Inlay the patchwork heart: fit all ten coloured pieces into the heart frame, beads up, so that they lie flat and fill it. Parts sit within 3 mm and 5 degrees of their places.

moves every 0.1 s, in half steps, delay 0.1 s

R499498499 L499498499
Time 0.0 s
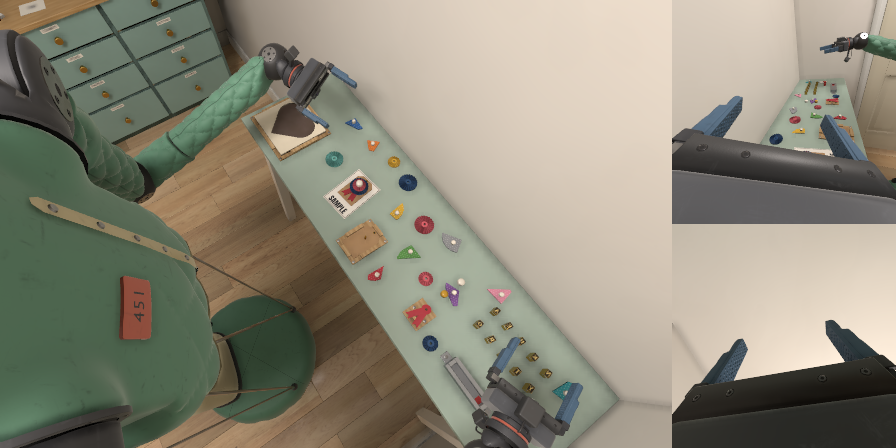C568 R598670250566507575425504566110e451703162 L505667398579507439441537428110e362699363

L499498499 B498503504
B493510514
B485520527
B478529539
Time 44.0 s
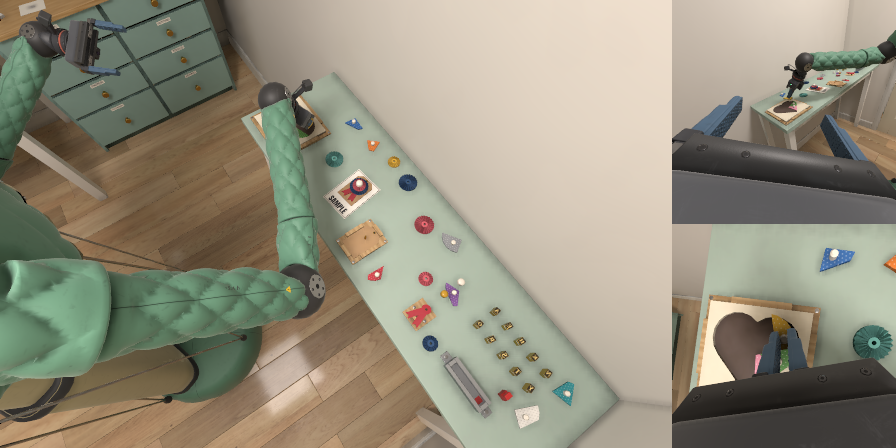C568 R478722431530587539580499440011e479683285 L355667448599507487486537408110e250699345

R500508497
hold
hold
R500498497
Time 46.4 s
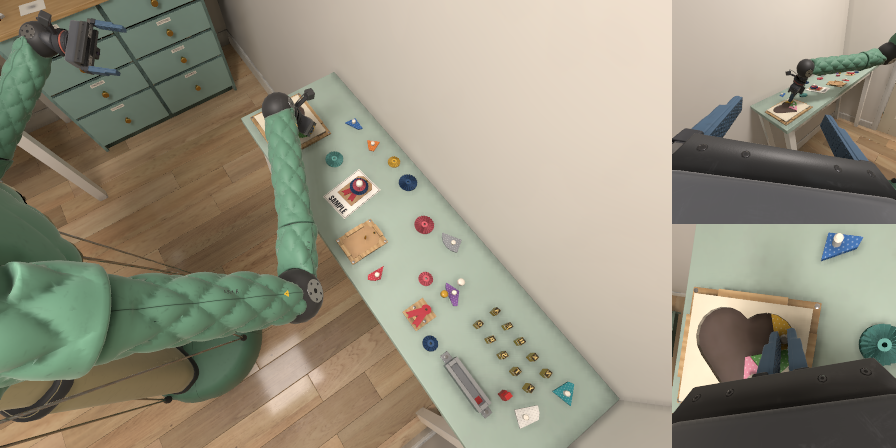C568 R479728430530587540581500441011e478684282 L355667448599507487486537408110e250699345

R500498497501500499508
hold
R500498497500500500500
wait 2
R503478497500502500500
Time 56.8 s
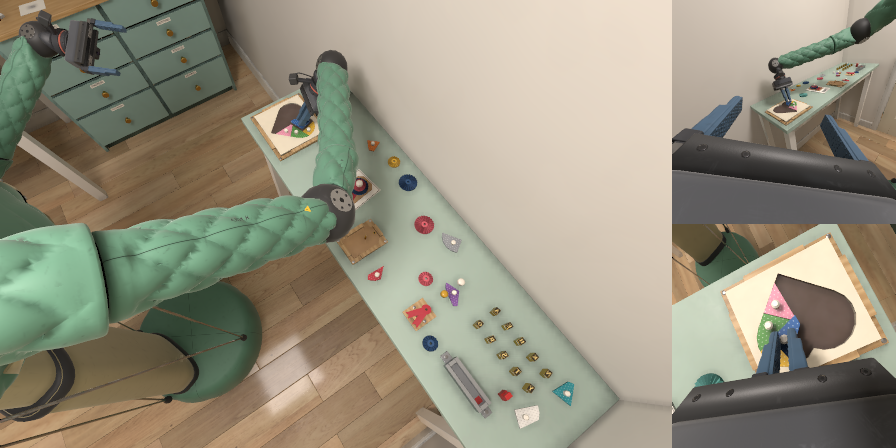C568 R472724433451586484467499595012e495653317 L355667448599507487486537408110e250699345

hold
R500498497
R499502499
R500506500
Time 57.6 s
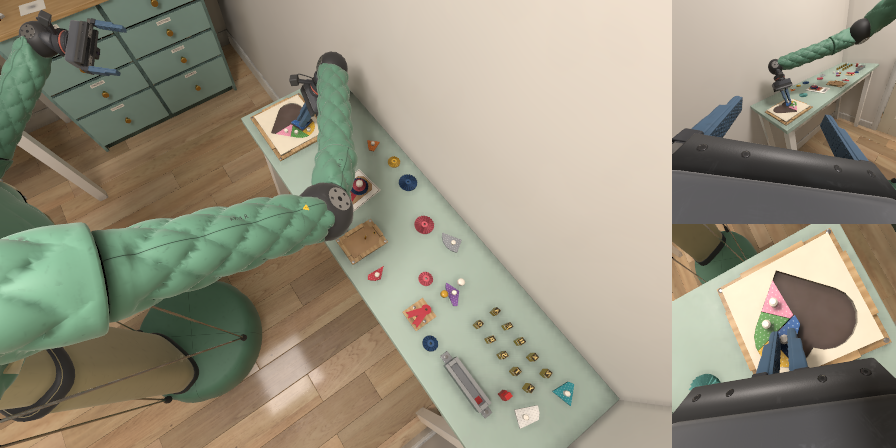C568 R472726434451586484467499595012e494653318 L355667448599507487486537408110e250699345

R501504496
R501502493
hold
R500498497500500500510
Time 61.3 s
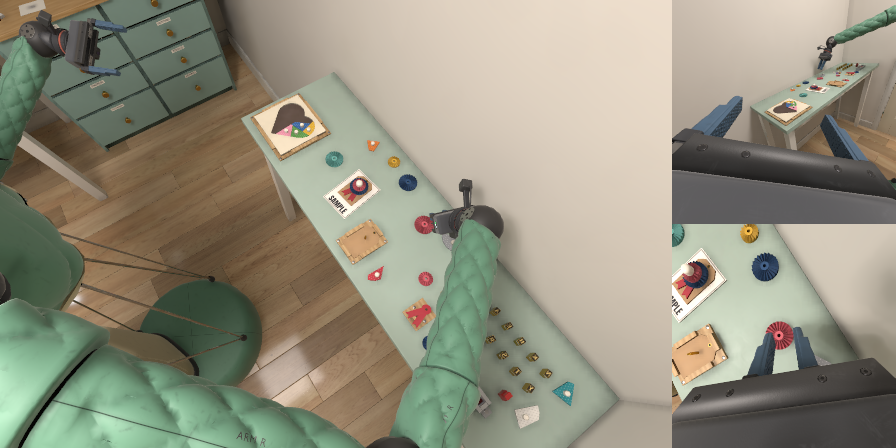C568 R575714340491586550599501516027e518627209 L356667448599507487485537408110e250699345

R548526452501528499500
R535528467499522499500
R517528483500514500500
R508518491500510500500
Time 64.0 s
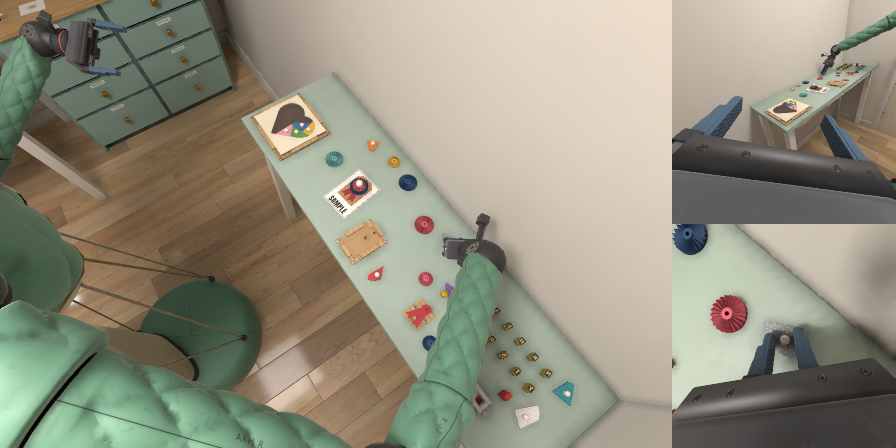C568 R585731331502586552600501495027e515632210 L356667448599507487485537408110e250699345

R497496500500500500500
hold
hold
hold
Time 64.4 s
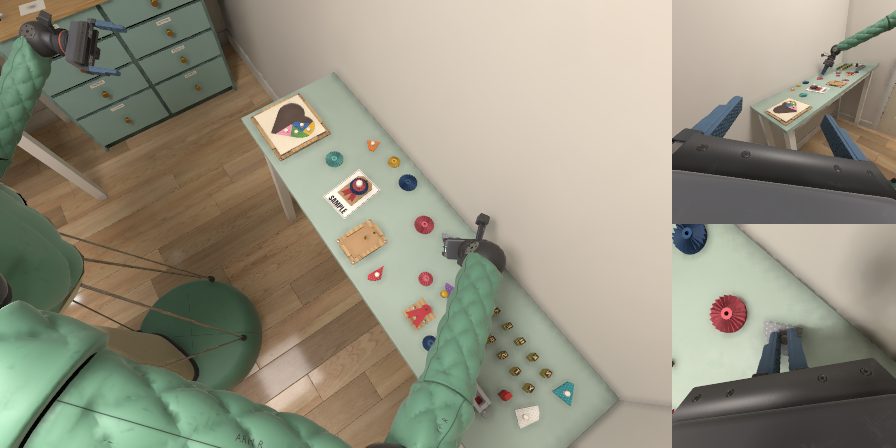C568 R585731331502586551600500495011e515632210 L356667448599507487485537408110e250699345

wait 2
R496480499
R494462500500504500500
R491442508500512500500
R481430518500522500500
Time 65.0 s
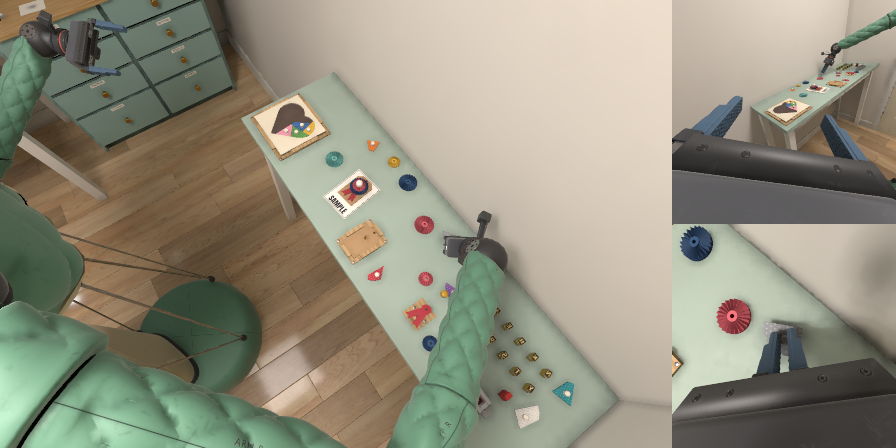C568 R585726331503586551600500493011e516630208 L356667448599507487485537408110e250699345

R461430541500530500500
R444442557500536500500
R431462572500538500500
R429478574500536500500
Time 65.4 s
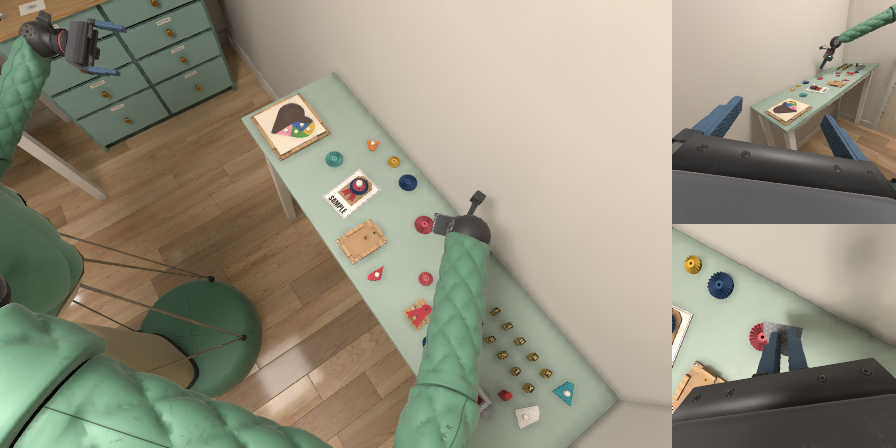C568 R576714341515586549596500471011e517624206 L356667448599507487486537408110e250699345

R427490577500536500500
R425494575501538499500
R427496574501538499500e488568559
R424496574500538500500
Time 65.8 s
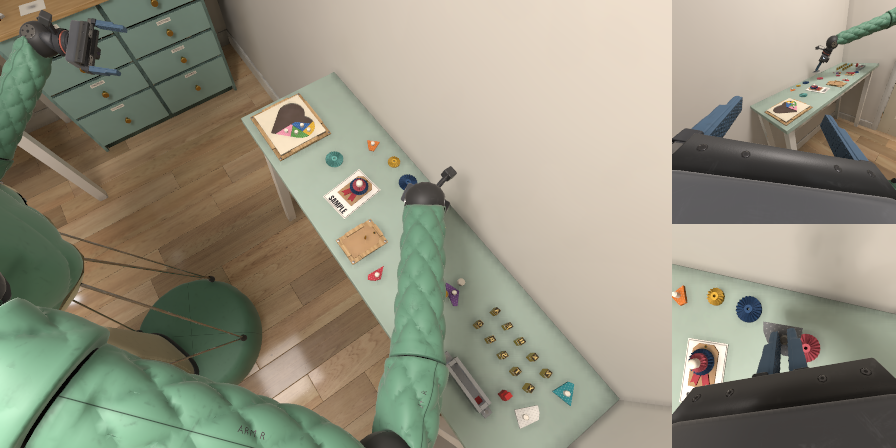C568 R559712359529586542582500443011e515636216 L356667448599507487485537408110e250699346

R427496574500538500500
R424496574500538500500
R425498573500538500500
R425498573500536500500
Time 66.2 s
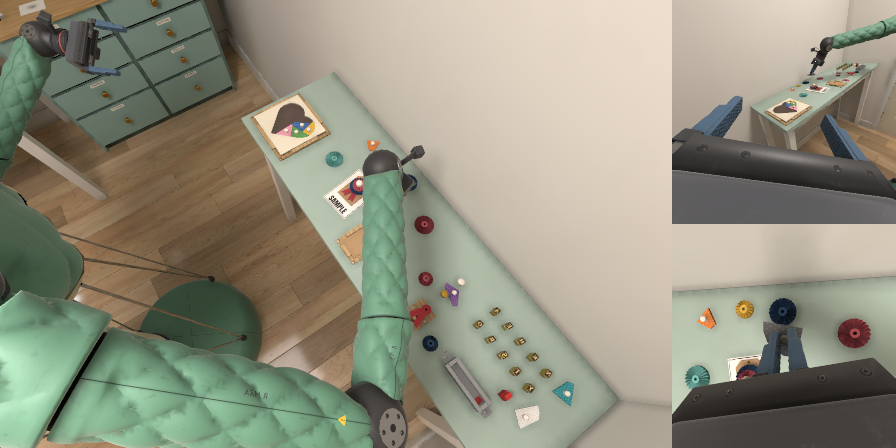C568 R546712373538586534566500425011e512648227 L356667448599507487485537408110e250699345

R424498574499536499500e465568606
R425496573499536499500e464562610
R422496573500538500500e457560615
R424498571501538499500e452556615
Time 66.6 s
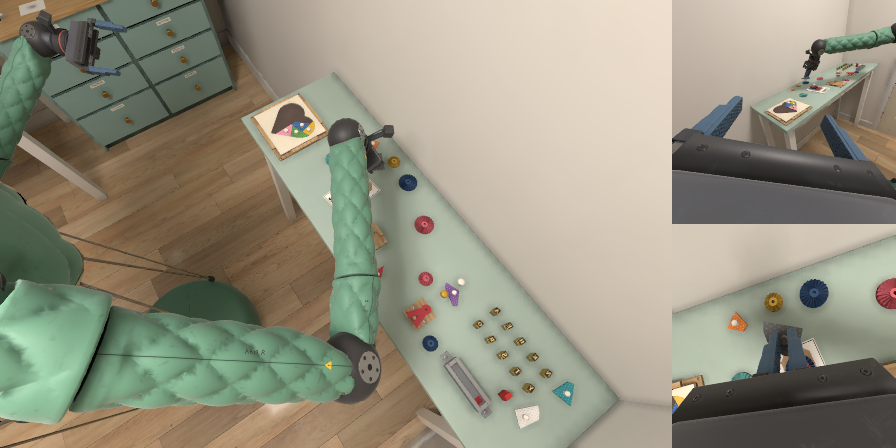C568 R530712388546586522544500410011e505663247 L356667448599507487485537408110e250699345

R424496571501538499500e448550619
R425498570499536499500e445544620
R422496573500536500500e440538626
R424496571500536500500e438530621
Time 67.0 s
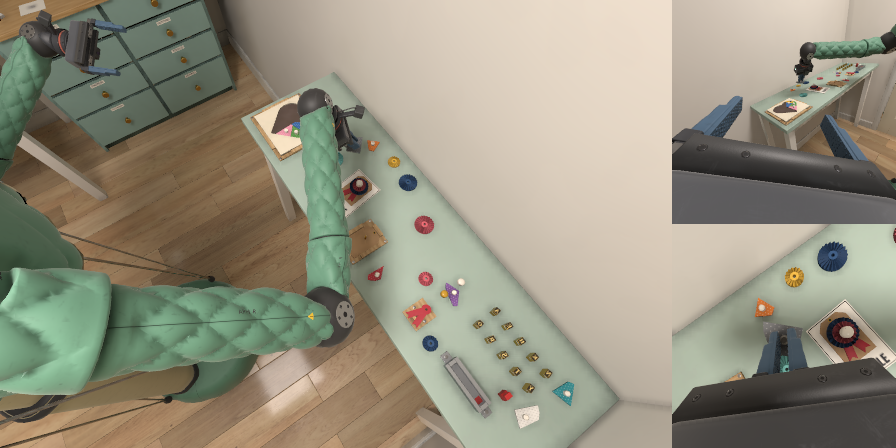C568 R515712404551586509518500402011e494674270 L355667448599507487486537408110e250699345

R421496571500538500500e433524625
R422496570500538500500e430518622
R425498570500536500500e428510618
R425498570500536500500e424504617
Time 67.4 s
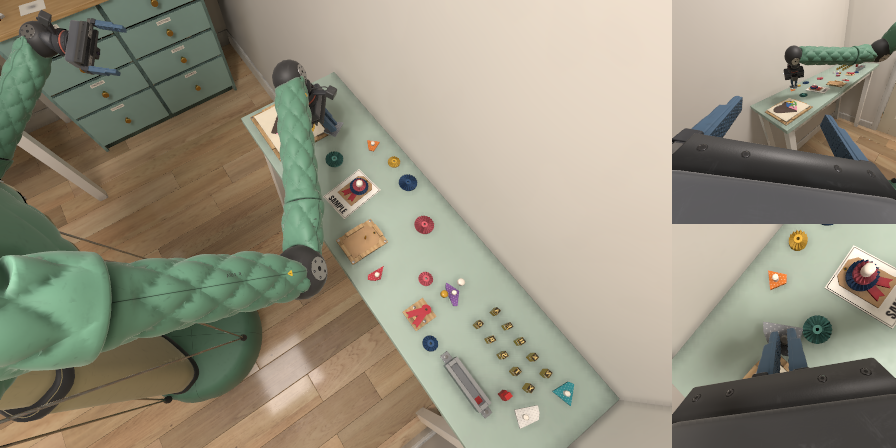C568 R498712420551586495490500400011e481679294 L355667448599507487486537408110e250699345

R422496570500538500500e419498618
R423496568501536499500e419490615
R423500568501536499500e418482611
R421502571500536500500e413474613
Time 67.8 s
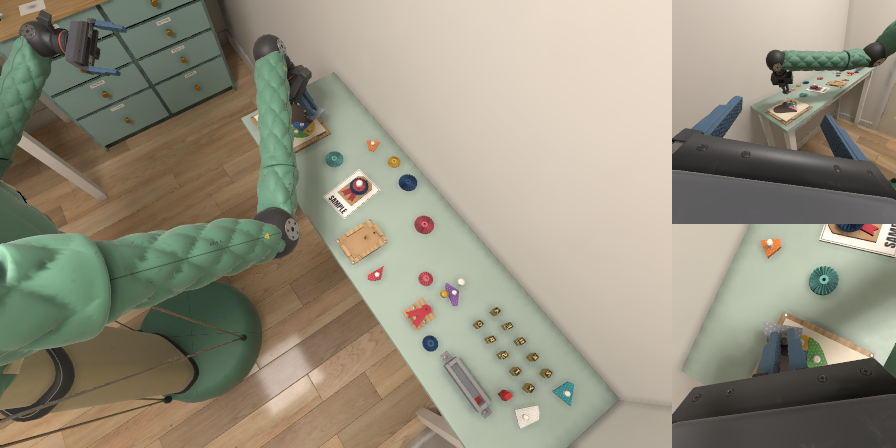C568 R482713435548586481464500407011e465679317 L355667448599507487486537408110e250699345

R429508562500532500500e418472601
R437518553500530500500e426470587
R453526541503526500500
R465532530503522500500
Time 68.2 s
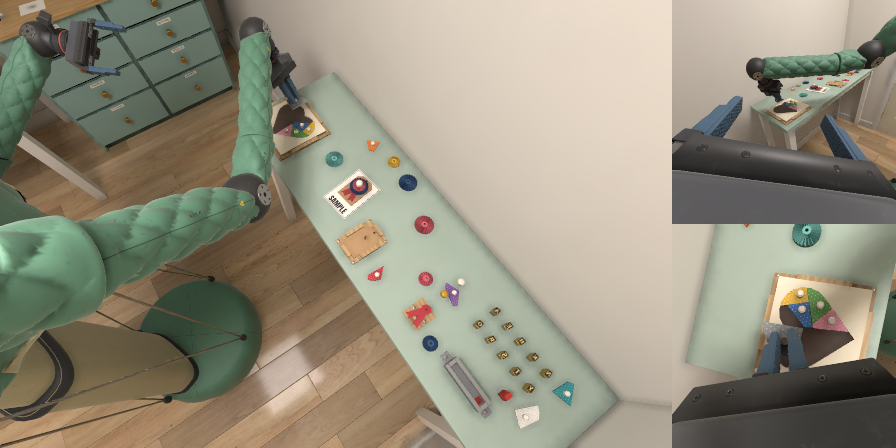C568 R467716448542585469442499418011e448675336 L355667448599507487486537408110e250699345

R482532514503514500500
R490528505500510500500
R496520499500506500500
R499510499
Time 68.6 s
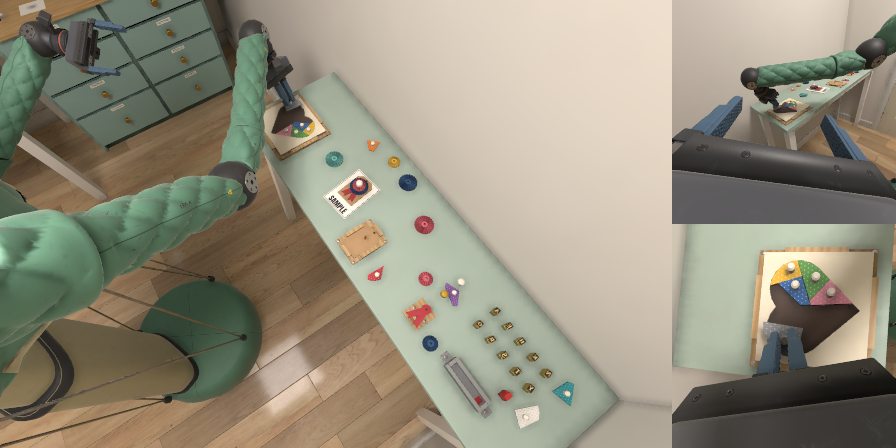C568 R463723452539585465434499425011e440672344 L355667448599507487486537408110e250699345

hold
R501500496
hold
hold
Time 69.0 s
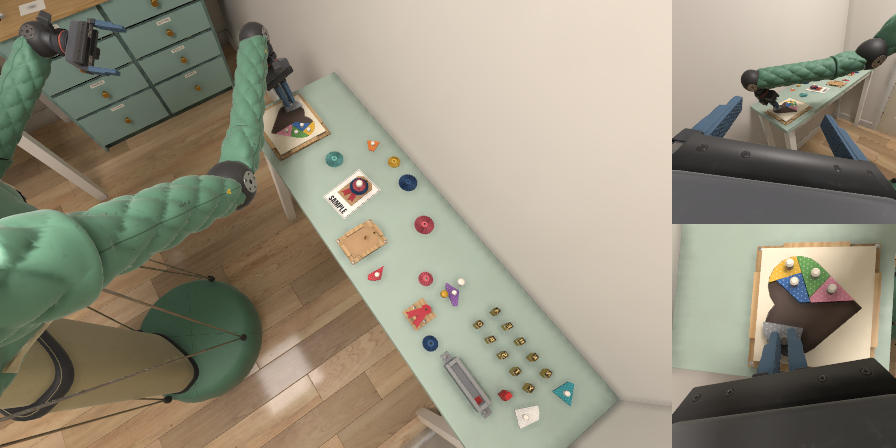C568 R463724452539585465434500425011e440672344 L355667448599507487486537408110e250699345

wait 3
R502496494
hold
R502498494
hold
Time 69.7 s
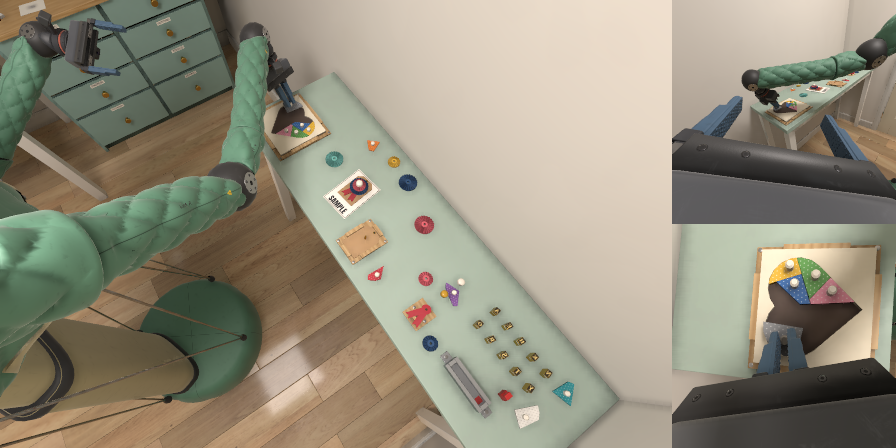C568 R464724451539585465434500425011e440673343 L355667448599507487486537408110e250699345

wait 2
R500500497
R500504497
R500506497
R500506497
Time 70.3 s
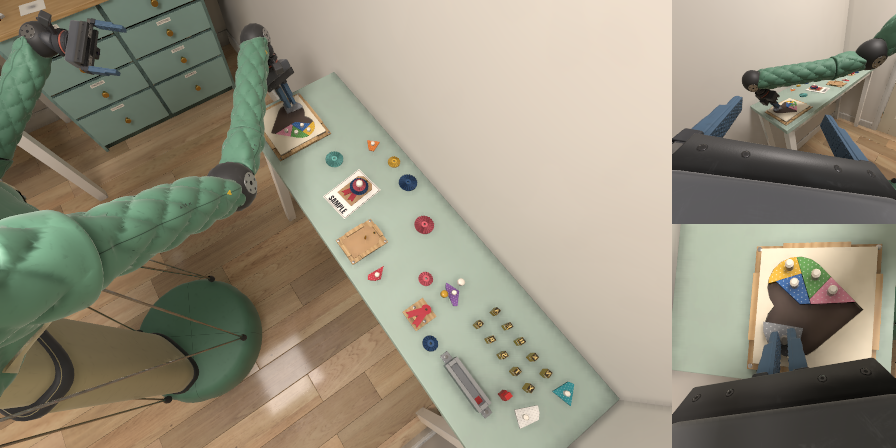C568 R464726451539585465434499425011e439673343 L355667448599507487486537408110e250699345

R500508497
R500506497
R501504499
R503502500
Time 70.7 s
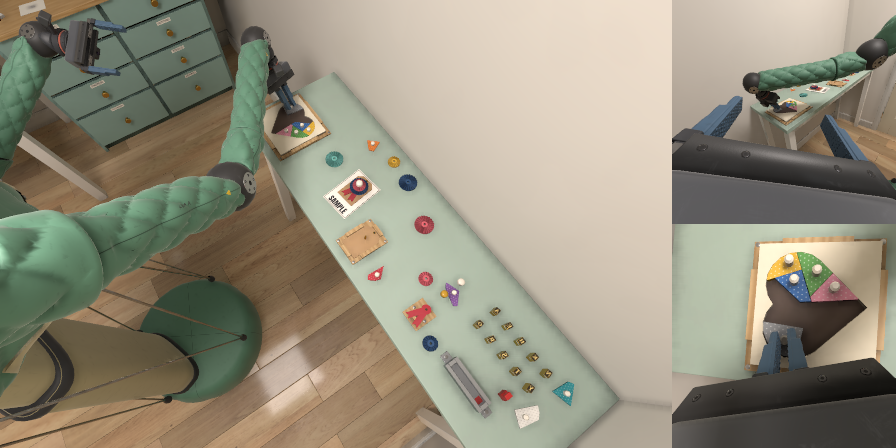C568 R464728451539585465434500425011e439673344 L355667448599507487486537408110e250699345

hold
R500498500501500501510
R500498497501500501508
R500498497
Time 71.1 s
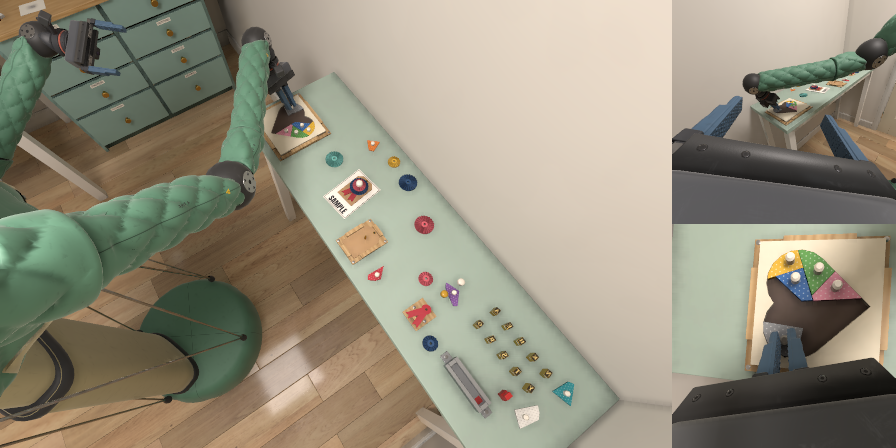C568 R464728452538586465434500425011e439672344 L355667448599507487486537408110e250699345

hold
hold
hold
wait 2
R501476496
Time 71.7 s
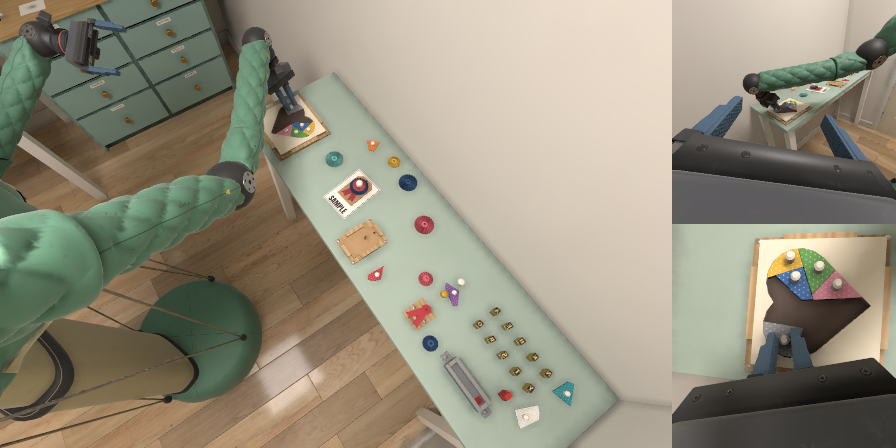C568 R464728452538586466434500425019e439673344 L355667448599507487486537408110e250699345

R502458494
R505458488
R506470484
R507476480500498500500
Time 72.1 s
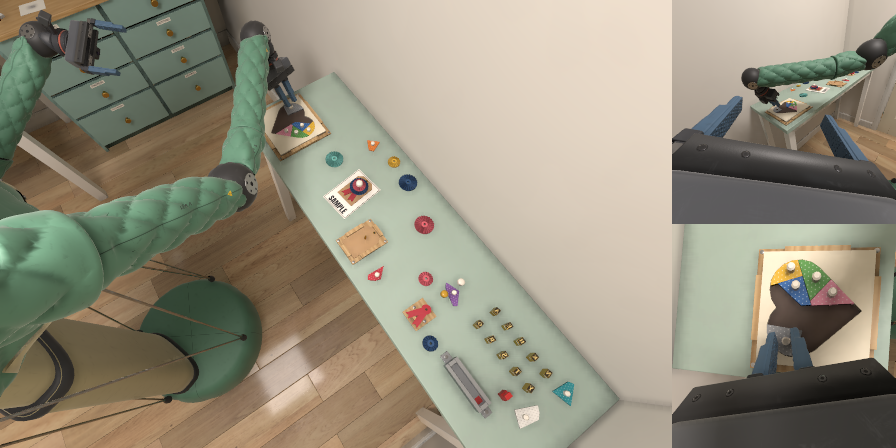C568 R464722451538586466434500425019e440673343 L355667448599507487486537408110e250699345

R507478480
R506476481500498500500e487506497
R505472488501498499500e422522506
R514476467500498500500e392540495
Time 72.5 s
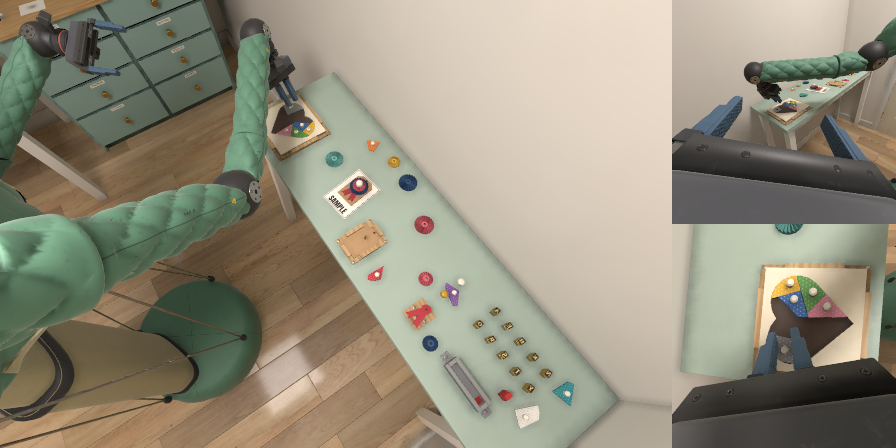C568 R466718448539586467435500424019e441676339 L355667448599507487486537408110e250699345

R525480429499496499500e403552468
R544482402499496499507e434554445
R549486394499496499500e458550436
R550494392499494499500e479546433
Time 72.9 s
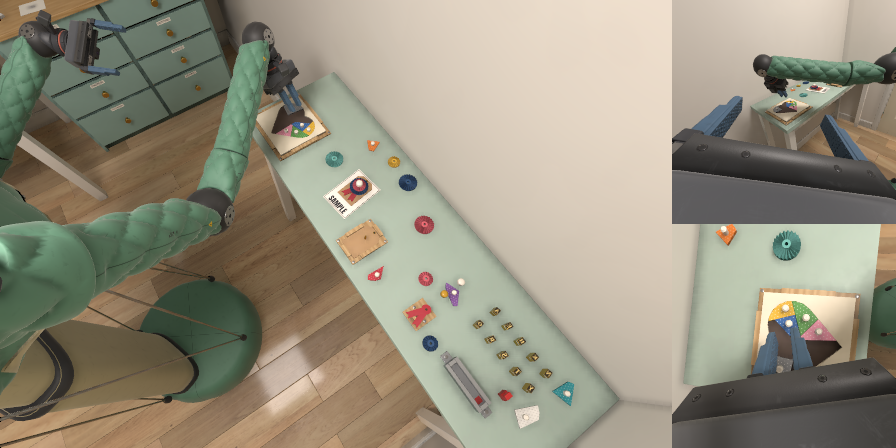C568 R472713433539586468437500423019e421690327 L355667448599507487486537408110e250699345

R549498396500494497500e492540431
R546500397499496499500e501536429
R545498398500496500500e492532434
R545498398500494500500e475530441
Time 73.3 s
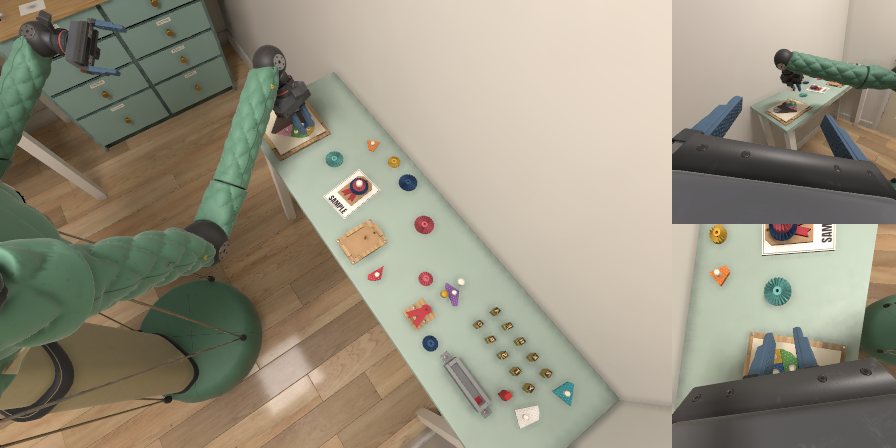C568 R481713414540586470439500420026e419697315 L355667448599507487485537408110e250699345

R545498398499494499500e467526447
R545498395499496499500e468524448
R547498395500496500500e470520449
R547498395500494500500e470516455
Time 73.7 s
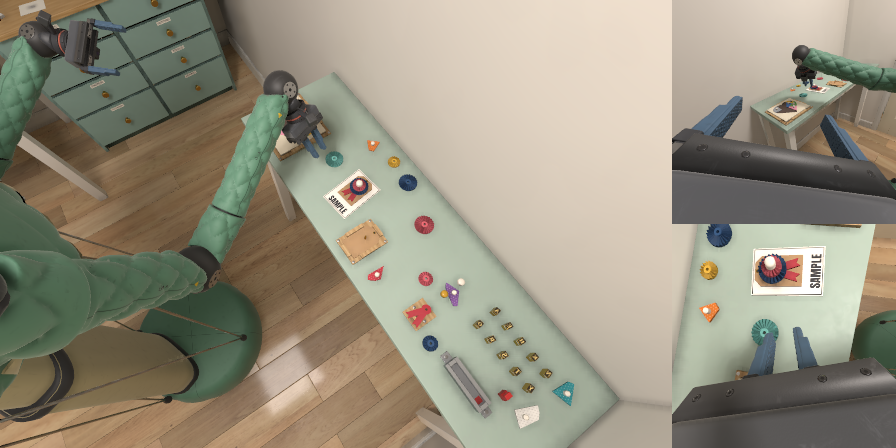C568 R490713393541586471443500418026e413703301 L355667448599507487486537408110e250699345

R547498395e468514458
R546498397499496499500e472514459
R545498398500494500500
R546498397500494500500
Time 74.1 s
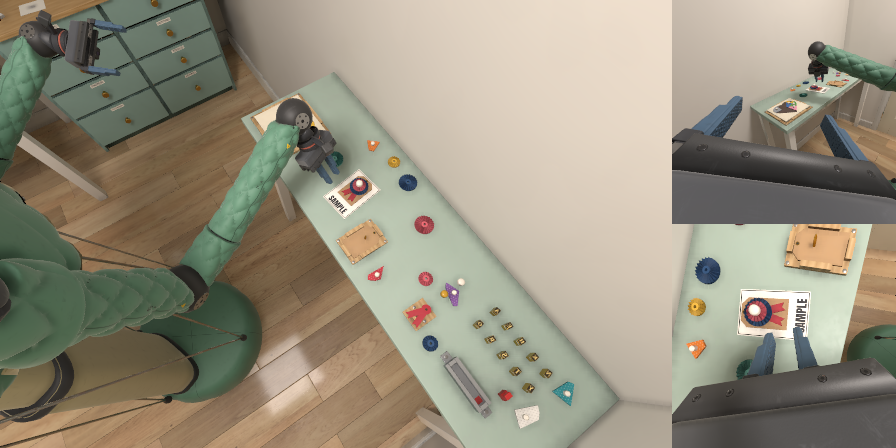C568 R500713371542587473446500416026e406707291 L355667448599507487486537408110e250699345

R547498395500496500500e500510446
R545498398500496500500e482506466
R543500400500494500500e489506461
R543498400500494500500e508508446
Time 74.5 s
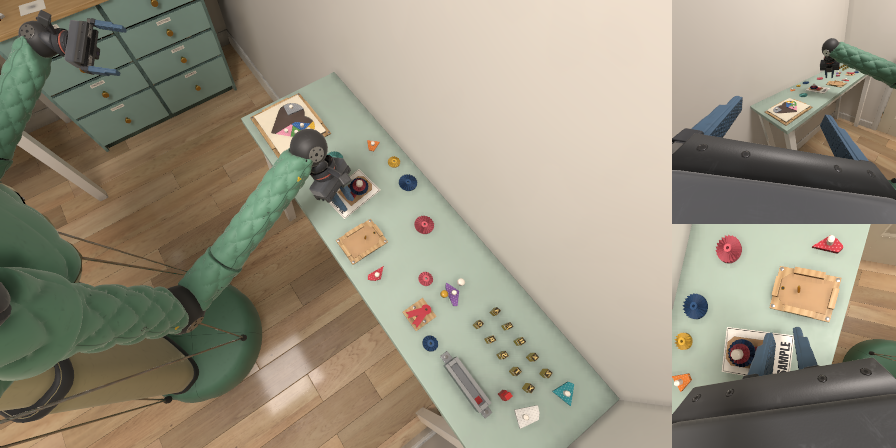C568 R511713347543587476450500414026e404710276 L355667448599507487486537408110e250699345

R545498398500496500500e519508437
R549498394500496500500
R546504397500494500500
R543508400
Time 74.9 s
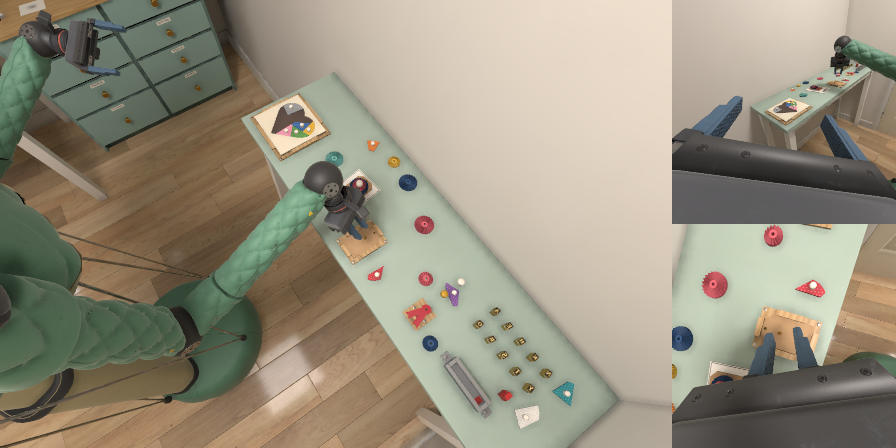C568 R519713329543587477453501412026e406711266 L355667448599507487486537408110e250699346

R540514410500496500500
R532522427500496500500e509498447
R524530446500496500500
R513532464
